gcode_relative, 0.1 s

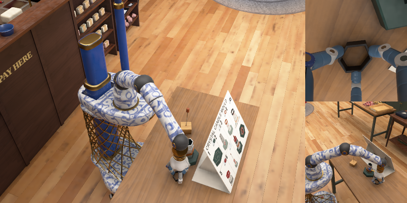R 598 -237 16, -1 0 -100, 98 19 -1, 44, tips 0 -30 146, 26 15 147, -26 15 147. Base. Camera 1087 -1041 1387, -45 57 -68, 80 60 -3

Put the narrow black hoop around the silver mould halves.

G91 G1 X0.0 Y-0.1 Z11.7 A0.0 B0.0 C0.5 S28.5
